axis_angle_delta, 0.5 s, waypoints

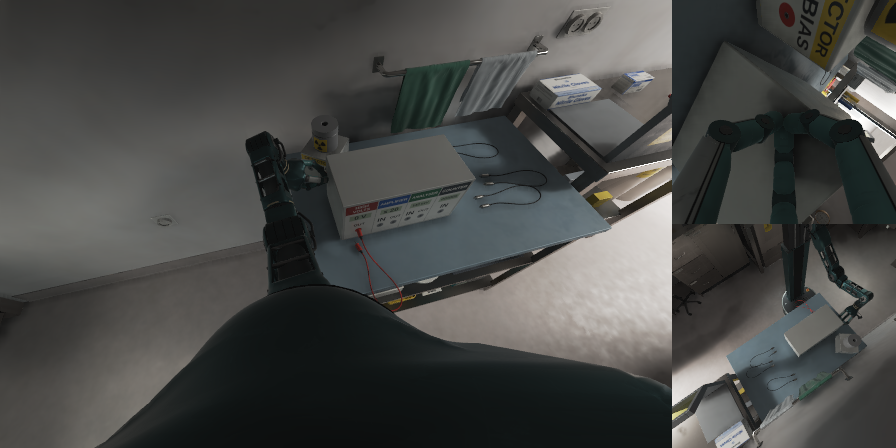R 637 -92 129, 15 -83 -53, 10 -52 85, 0, tips 0 -10 153, 8 4 149, -4 3 149. Base. Camera 95 -5 750, 50 -12 -86, -22 -98 1

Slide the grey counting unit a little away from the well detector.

position: 0.0 -2.7 -0.1; rotation: -0.37 -0.15 -0.92 0.9; gripper: 0.1; thumb: 0.0 0.2 -0.1; index: -0.2 -0.1 0.1; middle: -0.5 0.3 0.4
base: 0.0 0.0 0.0
